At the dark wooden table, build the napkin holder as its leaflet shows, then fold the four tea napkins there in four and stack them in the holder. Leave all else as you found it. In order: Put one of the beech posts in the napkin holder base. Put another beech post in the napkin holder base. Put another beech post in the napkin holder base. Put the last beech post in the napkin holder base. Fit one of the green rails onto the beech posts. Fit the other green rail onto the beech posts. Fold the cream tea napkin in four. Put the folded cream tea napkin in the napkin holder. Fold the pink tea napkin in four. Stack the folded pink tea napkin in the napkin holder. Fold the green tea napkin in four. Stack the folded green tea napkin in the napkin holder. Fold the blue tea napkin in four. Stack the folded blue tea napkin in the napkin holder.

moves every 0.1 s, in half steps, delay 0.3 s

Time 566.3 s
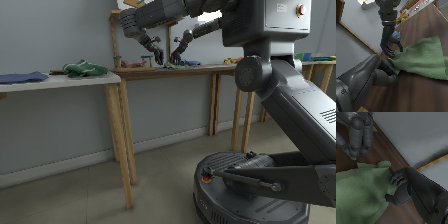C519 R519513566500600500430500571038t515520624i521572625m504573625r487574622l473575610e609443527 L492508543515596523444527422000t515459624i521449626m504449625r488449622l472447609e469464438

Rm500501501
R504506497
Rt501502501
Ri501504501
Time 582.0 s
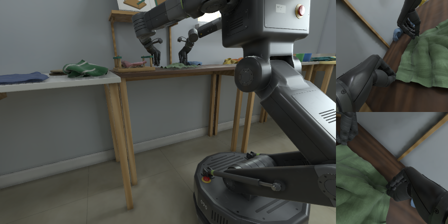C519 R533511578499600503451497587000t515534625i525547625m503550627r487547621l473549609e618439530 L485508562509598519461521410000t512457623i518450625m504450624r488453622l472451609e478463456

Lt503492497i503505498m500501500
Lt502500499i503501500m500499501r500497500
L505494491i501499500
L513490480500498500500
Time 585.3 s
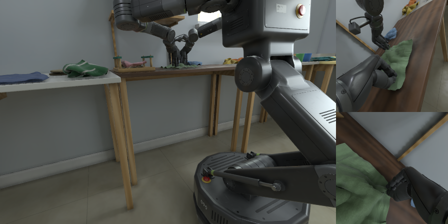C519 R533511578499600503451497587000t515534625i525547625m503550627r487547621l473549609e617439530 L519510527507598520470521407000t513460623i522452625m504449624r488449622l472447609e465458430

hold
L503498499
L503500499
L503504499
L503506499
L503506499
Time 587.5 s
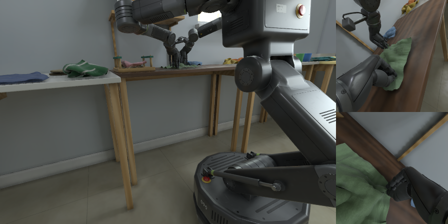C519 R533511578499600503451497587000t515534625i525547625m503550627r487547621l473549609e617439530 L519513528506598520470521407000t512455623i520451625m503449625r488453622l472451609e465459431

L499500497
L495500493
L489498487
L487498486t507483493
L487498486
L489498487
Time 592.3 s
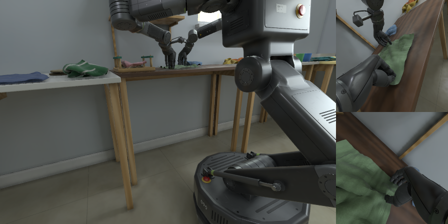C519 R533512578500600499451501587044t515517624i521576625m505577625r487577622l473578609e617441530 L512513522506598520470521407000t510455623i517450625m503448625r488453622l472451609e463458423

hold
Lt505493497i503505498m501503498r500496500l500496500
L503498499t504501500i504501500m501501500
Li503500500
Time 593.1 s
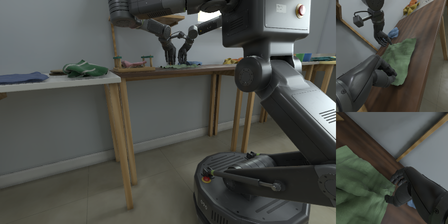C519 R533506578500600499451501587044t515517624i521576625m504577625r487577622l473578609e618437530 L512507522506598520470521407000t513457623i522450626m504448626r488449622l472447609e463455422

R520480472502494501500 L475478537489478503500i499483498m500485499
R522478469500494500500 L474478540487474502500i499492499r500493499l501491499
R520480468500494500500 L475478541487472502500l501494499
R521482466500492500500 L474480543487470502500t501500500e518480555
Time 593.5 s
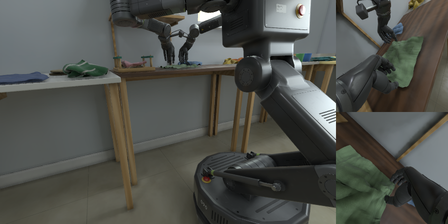C519 R535504575500600500449500586047t515516624i521577625m504578625r487578622l473580609e621435531 L509505526504599516479516404040t514481624i522427627m503426626r488428622l471426610e463455426

R521486466500492500500 L479482543487468502500t501499500i499501499
R521488466500490500500 L482488545487466502500
R520494468500490500500 L488492539488468500500
R516496475500490500500 L492494532491474500500
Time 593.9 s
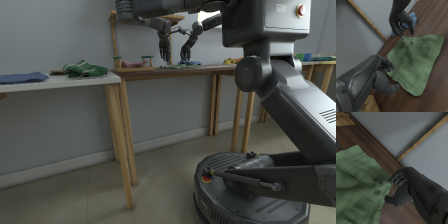C519 R539501569500600500445500583047t515516624i521577625m504578625r487578622l473580609e626431531 L503501534501600508497508400048t515485624i522422626m503422625r487422622l472420609e466452434

R511498483 L497496519493484501500
R506498489 L500498509497492501500
hold
hold
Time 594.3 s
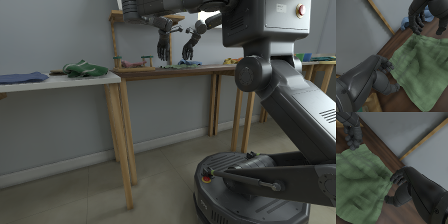C519 R542500564500600501440499580047t515516624i521577625m504578625r487578622l473580609e632428532 L501500541500600500517500401047t515484624i521423625m503422625r487422622l472419609e470450444

hold
hold
R502502501 L504504500500502500500
R500508500 L504510500500504500500
R497518501 L506518501500506500500
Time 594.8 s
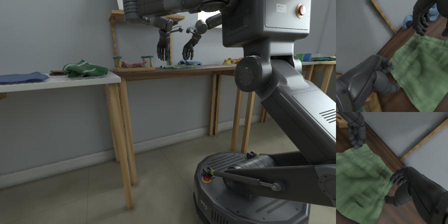C519 R542500563500600501439500580047t515516624i521577625m504578625r487578622l473580609e632428532 L500500541500600500519500402047t515484624i521423625m503422625r487422622l472419609e471450446

R496524500498502499500 L508524502500508500500
R496526503 L510526503502510501500
R496524503 L510526503502510501500
R497522501 L506522501502508501500
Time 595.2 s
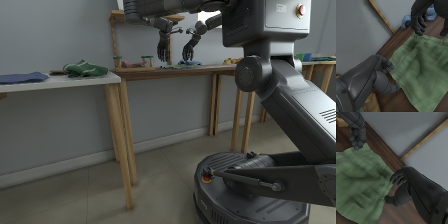C519 R542502563500600500439500580047t515516624i521577625m504578625r487578622l473580609e632429532 L501502542500600500516500401047t515484624i521423625m503422625r487422622l472419609e471451446

R497514501 L506516501500506500500
R500506500
hold
hold
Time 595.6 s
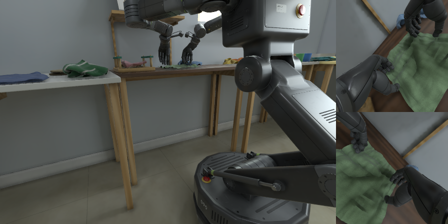C519 R540507564501600499440501580047t515516624i521577625m504578625r487578622l473580609e630432532 L502507542500600500510500401047t515484624i521423625m503422625r487422622l472419609e471453446

hold
R503500499 L501500498
R503510499499502502500 L501508498
R503522499 L501520498
R504528497 L501526498
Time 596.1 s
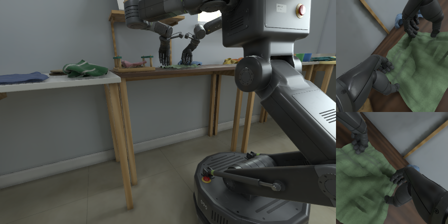C519 R540508564501600500440501580047t515516624i521577625m504578625r487578622l473580609e629433532 L503509543500600500509500400047t515484624i521423625m503422625r487422622l472419609e471454447

R501528498 L503526499
R501520498 L503520499
R501514498 L503512499
L501512498m501500500
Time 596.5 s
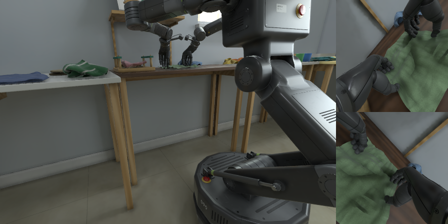C519 R540512564500600499441501581047t515516624i521577625m504578625r487578622l473580609e629435533 L502512543500600500509500400047t515484624i521423625m503422625r487422622l472419609e471456447

R503510499t501500500
L500510500
R504508497
Rm500501501 L501508498m500499501
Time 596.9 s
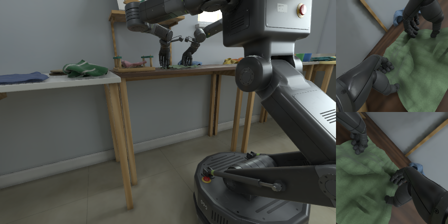C519 R540514564499600500441500581046t514516624i521577625m504577625r487578622l473580609e628436533 L503513543500600500509500400047t514484624i521423625m504422625r487422622l472419609e472457447

R504506497 Lt502499501i500499501
Rt502500501
Lt502498501m500498501
hold
Li500498500
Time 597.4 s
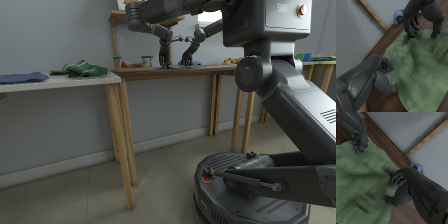C519 R540514564500600500441500581047t514516624i521577625m504577625r487578622l473580609e628436533 L502513543500600500509500400047t514485624i521423625m504423625r487422622l472419609e472457447

Lt502498500
L501508498499498502500
Rm499501501 L501508498497498501500
Lt502498499i501500500
R503506499
Rt502500500 Lm499498500
Lt500501500
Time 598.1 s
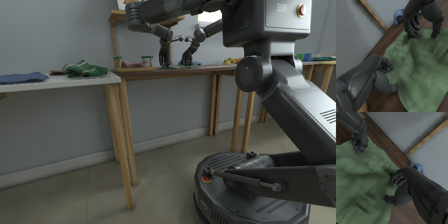C519 R540513564500600499441500580046t515516625i521577625m504578625r487578622l473580609e628436533 L503513543500600499510499400047t515484625i521422626m504423625r487422622l472419609e472457447

Rm500502501 Lt499502500i500499500
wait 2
Rt501505499i500496500m500495500r500495500l500495500 Lt499496500i500505500m500504500r500505500l500506500
Rt500505500
Rt500505500i500496500r500495500l500495500 L502508496m501505500r500505500l500506500
R504508497i500496500m500495500r500495500l500495500 Lt500496500i500505500m501504500r500505500l500506500
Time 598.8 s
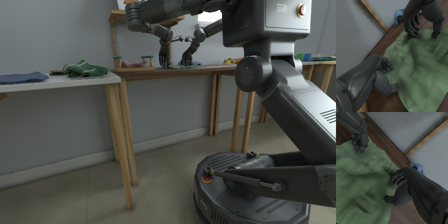C519 R540513564500600500441500580046t515516625i521577625m504577625r487578622l473580609e628436533 L502513543500600500510500400047t516484624i521422625m503422625r487422622l472420609e472457447

Rt500504500i500496500m500495500r500495500l500495500 Li500505500m500504500r500505500l500506500
R503506499t500505500i500496500r500495500l500495500 L500510496t500496500i500505500m500504500r500505500l500505500
Ri500496500m500496500r500495500l500495500 Lt500496500i500505500m500504500r500505500l500505500
Rt500506500i500496500m500496500r500495500l500495500 Lt500496500i500505500m500504500r500505500l500505500
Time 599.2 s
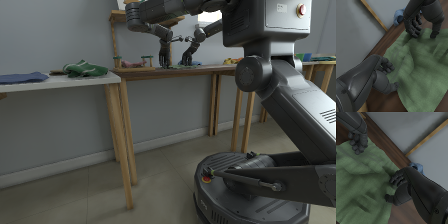C519 R540513564500600499441500581037t515519624i521572625m504571625r487571622l473573609e628436533 L503513543500600500510500400038t515480624i521426625m504428625r487429622l472429609e472457447

R502508501i500496500m500496500r500495500l500495500 Lt500496500i500505500m500504500r500505500l500505500
Rt500507499i500496500m500496500r500495500l500495500 Lt500496500i500505500m500504500r500505500l501505500
Rt500507499i500496500m500496500r500495500l500495500 Lt500495500i500505500m500504500r500505500l501505500
Rt500502499i500496500m500496500r500495500l500495500 Lt500495500i500505500m500504500r500505500l500505500
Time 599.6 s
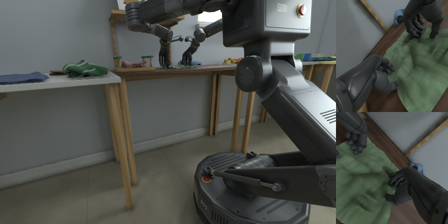C519 R540513563500600499441501581029t515522625i521566625m504566625r487565622l472566609e628436533 L503513543500600500510500400030t515477624i521431625m504433625r487435622l472435609e472457447

R503506499i500496500m500496500r500495500l500495500 Lt500495500i500506500m500505500r500505500l500505500
Rt500499500i500496500m500496500r500495500l500495500 Lt500495500i500506500m500505500r500505500l500505500
Ri500496500m500496500r500494500l500495500 L500510496t500495500i500506500m500505500r500506500l500505500
R504508497i500496500m500496500r500494500l500495500 Lt500495500i500506500m500505500r500506500l500505500
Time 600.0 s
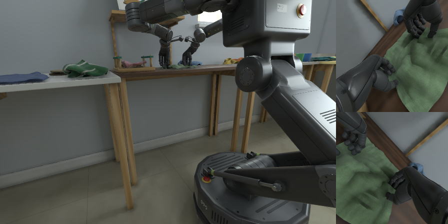C519 R540514564500600499441500581021t515525624i521562625m504561625r487558622l472560609e628436533 L503513543500600500510500400021t515472624i521436626m504438625r487442622l472442609e472457447

Ri500496500m500496500r500494500l500495500 L500508496t500494500i500506500m500505500r500506500l500505500
Ri500496500m500496500r500495500l501495500 Lt500494500i500507500m500505500r500505500l500504500
Ri500496500m500496500 Lt500494500i500507499m500505500
Ri500496500m500496500 L502510496t500493500i500503499m500505500
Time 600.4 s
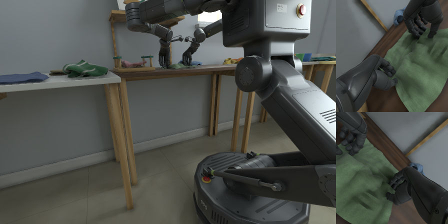C519 R540514564499600500441500581016t515525624i521557625m504556625r487551622l472553609e628436533 L502513543500600500510500400009t515467625i521442626m504444625r487449622l472448609e472457447

Ri500496500m500496500l500499500 Lt500493499m500505500
Ri500496500m500496501 L502510496497500501500t501492498i499506499m500502499
Ri500495499m500497500 Lt502484494i499512496m500505497
Rt501508500i500498499m501500500 Lt503476490i498516494m501507496
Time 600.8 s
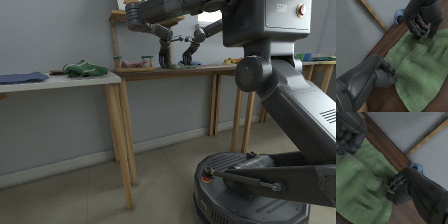C519 R540514564499600500441500581011t515526624i521552625m504550625r487547622l473549609e628436533 L503513543500600499510499400001t514463626i522446626m504449626r487453622l472451609e472457447

Rt501516497i500495498m501499499 L499508497t502475490i498516494
Rt502524494i499491496m501496498 L500508496t502476490
Rt502524493i499490496
Ri499491496m500494498 L499508497
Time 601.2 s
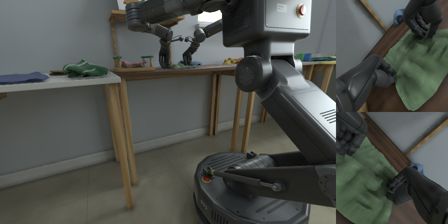C519 R540514563500600499441500581005t515527624i521548625m504547625r487547622l472549609e628436533 L503513543500600499510499400000t515461625i521448626m504450625r487453622l472451609e472457448

Rt501521493i499490496
Rm500493497 L499510497
Rt501522492i498489495
Rt501523492
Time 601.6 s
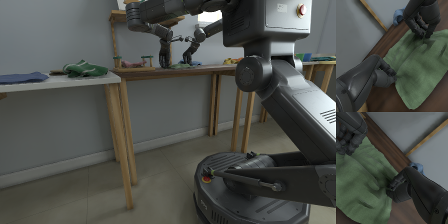C519 R540514563500600499441500581000t516532624i522547624m505547625r487547622l472549609e628436533 L503513543500600499510499400000t514461625i520448626m504450625r487453622l472451609e472457448

hold
Ri494492496
hold
Ri496490495 L499508497
R504506500i500488495
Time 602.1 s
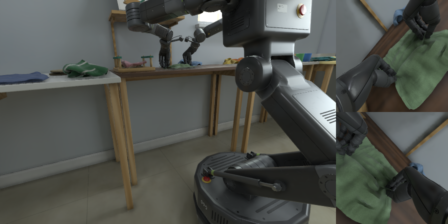C519 R540513563500600499441500581000t517532624i525545624m504547625r487547622l472549609e628436533 L503513543500600499510499400000t514461625i520448626m504450625r487453622l472451609e472457448

hold
R503508499
hold
hold
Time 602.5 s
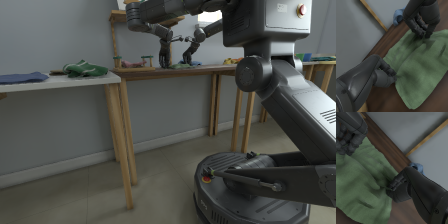C519 R540513564500600499441500581000t516533624i521547625m504547625r487547622l472549609e628436533 L503513543500600499510499400000t514461625i520448626m504450625r487453622l472451609e472457448

hold
L499510497
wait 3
R503500499 L500502496
R503490499 L500494496
R503480499 L499482497
R503468499500500500500 L499470497
R504458497 L502458496
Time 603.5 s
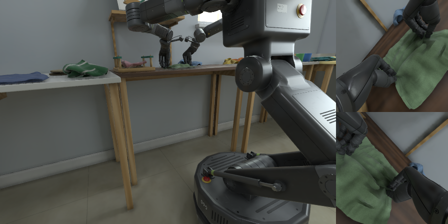C519 R540513564500600499441501581000t516532624i521546624m504547625r487547622l472549609e628436533 L503513543500600499510499400000t514461625i520448626m504450625r487453622l472451609e472457448

R504452497 L502452496
R502448496 L503446499
R501448498 L503446499
R501462498 L503462499
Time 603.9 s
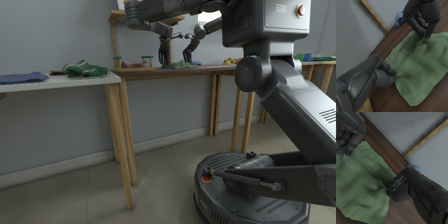C519 R540508564500600499441501581000t516532624i521546624m504548625r487547622l472549609e629433533 L502508542500600498510498401000t514461625i520448626m504450625r487453622l472451609e471455447

R503482499
hold
hold
hold
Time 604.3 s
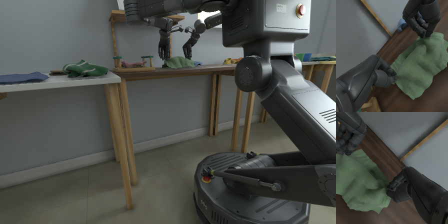C519 R540500563500600499441501581000t516532624i521546624m504548625r487547622l472549609e631429532 L502500542500600498510498401000t514461625i520448626m504450625r487453622l472451609e471451447

hold
R501490498502500501500 L500490500502500501500
R500482500504502502500 L497482501504500500500
R499470502505502503500 L493468501507498499500
R499464502507502504500 L490460501509498500500
R497458501508500507500 L489456503511498501500e495482493
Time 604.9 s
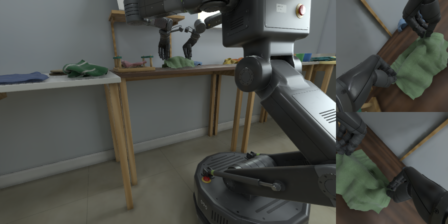C519 R540499563500600499441501581000t516532624i521546624m504548625r487547622l472549609e631429532 L502500543500600498510498400000t514461625i520448626m504450625r487453622l472451609e471451447

R497456501508500507500 L491458504511498501500
R498456504508502507500 L488458505511498501500
R494458506511502506500 L486458508511496501500
R491464509512502507500 L483462511515496501500
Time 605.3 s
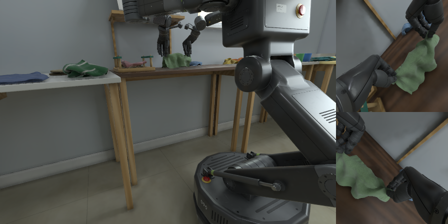C519 R539493564497600503442496581000t516532624i521546624m504547625r487547622l472549609e632426531 L500493543499600504511504401000t514461625i520448626m504450625r487453622l472451609e470449445

R488472509515502510500 L482468515517496502500
R487476516515502510500 L479476518519496503500
R486482517517502511500 L478482520519496503500
R484488521515502510500 L477488522520496504500
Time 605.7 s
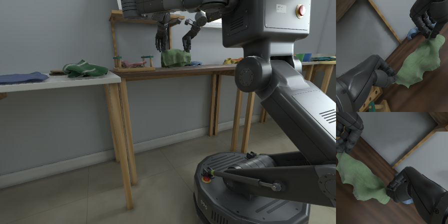C519 R538486566493599510443488581000t516532624i521546624m504547625r487547622l472549609e632423530 L497486545499599512513512402000t514461625i520448626m504450625r487453622l472451609e469447443

R483494523517502511500e485504499 L477494526519496503500
R481500526517500511500e481512501 L478500529519496503500
R482504529515500510500 L479504530517498502500
R485508524511500508500 L482506524514498503500
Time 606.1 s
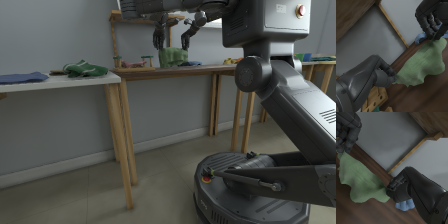C519 R534482569487597520445476580000t516532624i521546624m504547625r487547622l472549609e632422530 L493482550496597524515524404000t514461625i520448626m504450625r487453622l472451609e468448442

R489504519508500507500 L488504518511498501500
R495500509 L494500511
hold
R503498499502500501500 L503496499502500501500
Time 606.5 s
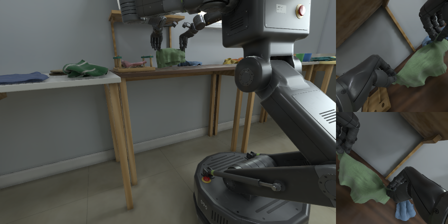C519 R530483575481594529447465578000t516532624i521546624m504547625r487547622l472549609e629425531 L488483556494594534516535408000t514461625i520448626m505450625r487453622l472451609e469451442

hold
hold
hold
hold
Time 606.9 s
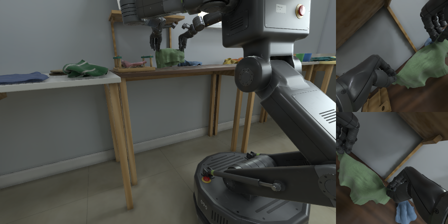C519 R529483576479593530448463577000t516532624i521546624m504547625r487547622l472549609e628426531 L487483557493593537517537409000t514461625i520448626m505450625r487453622l472451609e469452442

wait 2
R503504499 L503504499
R503512499 L503512499
R503524499 L503524499
R504528497 L503530499e502508501
R507528490 L506530489
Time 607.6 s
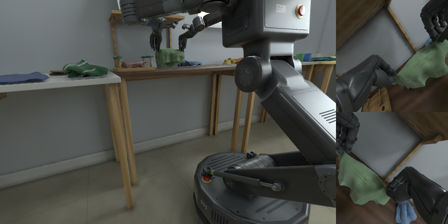C519 R529483576479593531448463577000t516532624i521546624m504547625r487547622l472549609e628426531 L487483557493593537517538409000t514461625i520448626m505450625r487453622l472451609e469452442

R512526482 L511524481
R514520474 L514520471
R517516468 L516514470
R517512468 L515512467
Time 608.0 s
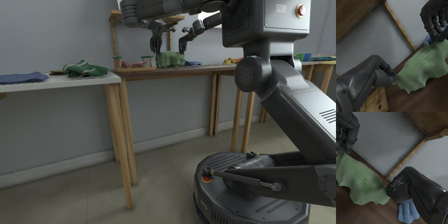C519 R529489576479593531448463577000t516532624i521546624m504547625r487547622l472549609e628429532 L487489557493593537517538409000t514461625i520448626m505450625r487453622l472451609e469454442

R516510466 L517510468
R516508466 L516508466
R516508466502500501500 L516508466
R518506467 L516506466502500501500
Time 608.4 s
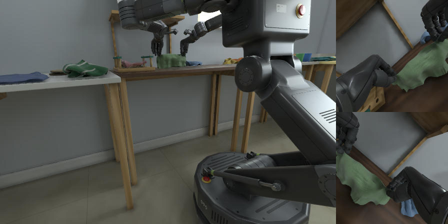C519 R532492571479593531448463577000t516532624i521546624m504547625r487547622l472549609e631431532 L490492552493593537517538409000t514461625i520448626m505450625r487453622l472451609e467456438

R518508467 L518506467
R518506467 L518506467
R518508467502500501500 L516506466502500501500
R516508466 L516508466
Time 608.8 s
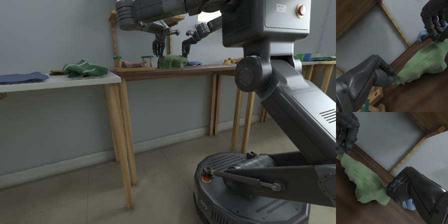C519 R535494564478592532448462576000t516532624i521546624m504547625r487547622l472549609e633431533 L492494545493593537517538409000t514461625i520448626m505450625r487453622l472451609e466458433

R516512466502500501500 L516512466503500499500
R515510467502500501500 L515512467503500499500
R516512470504500502500 L515512467e495504479
R514510474 L514508474502502501500e496502482
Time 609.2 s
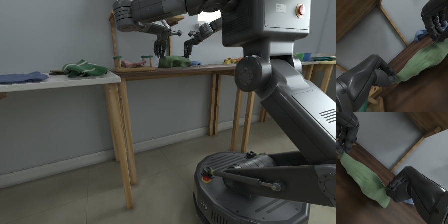C519 R538496558478592532448461576000t516532624i521546624m504547625r487547622l472549609e635432533 L495496539493592538517539409000t514461625i520448626m505450625r487453622l472451609e465460429

R511508481 L511506479502502501500e498502487
R507502488 L508504489502500501500e499504493
hold
L503498499
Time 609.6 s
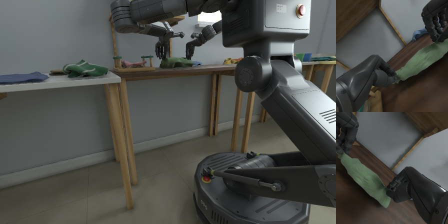C519 R540499553477591534448459575000t516532624i521546624m504547625r487547622l472549609e636434534 L498499533493591540517541410000t514461625i520448626m505450625r487453622l472451609e464461424

hold
hold
R505502496501500503500 L503500495502500501500
R507506492 L506504489
R509514487503500504500 L510512482504500502500
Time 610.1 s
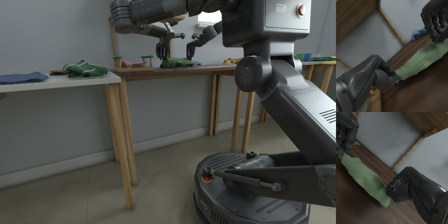C519 R541499551477591534448459575000t516532624i521546624m504547625r487547622l472549609e636434534 L499499532493591541516541410000t514461625i520448626m505450625r487453622l472451609e464461423

R509516484504500502500 L512516477
R510520482504500502500 L512520474504500500500
R511520481504500502500 L512518474
R511520481 L512520474
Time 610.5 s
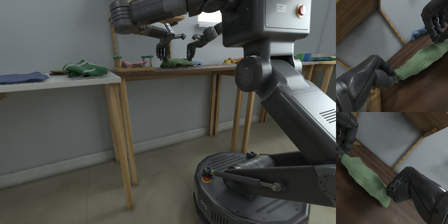C519 R541500550476591535449458575000t516532624i521546624m504547625r487547622l472549609e636435534 L499500531492591542516542411000t514461625i520448626m505450625r487453622l472451609e464462422

R511518481503500504500e493510501 L514518474502500501500
R511518481e488498498 L514518474504500502500
R511518479504500502500e478482495 L514518474
R509516475e465464490 L513514473
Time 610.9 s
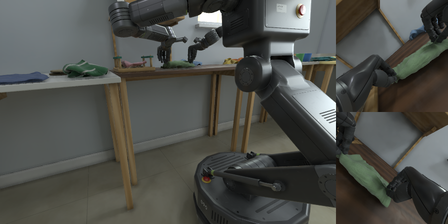C519 R543505547475590536450456574000t516532624i521546624m504547625r487547622l472549609e636439534 L501505526492590543516544412000t514461625i520448626m505450625r487453622l472451609e464465418

R511516476502500501500e454450484 L513514473502500501500
R510510482502500501500e455452482 L512510477
R508506489e463468484 L510508482
R507504492e480484491 L507504490502500501500
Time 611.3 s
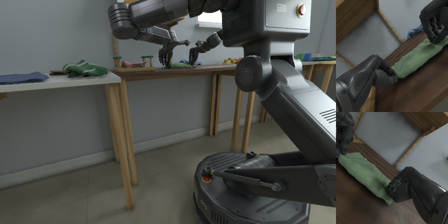C519 R544508543474589538450454573000t516532624i521546624m504547625r487547622l472549609e632436534 L503508521492589545516546413000t514461625i520448626m505450625r487453622l472451609e464467415

Re493490496
hold
hold
hold
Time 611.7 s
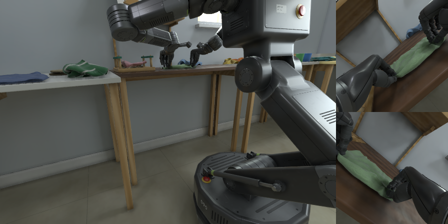C519 R545510540473588539450453573000t516532624i521546624m504547625r487547622l472549609e625429531 L505510518491588546516547413000t514461625i520448626m505450625r487453622l472451609e464468413

hold
R503498499 Lt503476490
Rt501517494i499497498m500499498r500504500l499504500 Lt502484494i500508497m500501499r500495500l499496501
Rt500505499i500510502m500510500r499514501l499510501 Lt501499498i501496499m499491500r499485501l499490501
Rt499497500i500518502m500517500r500516500l500516500 Lt500510500i501487500m499484501r500484500l500483500
Rt500495500i500520502r501510499l500513500 Lt500513500i501483500m500485500r501490499
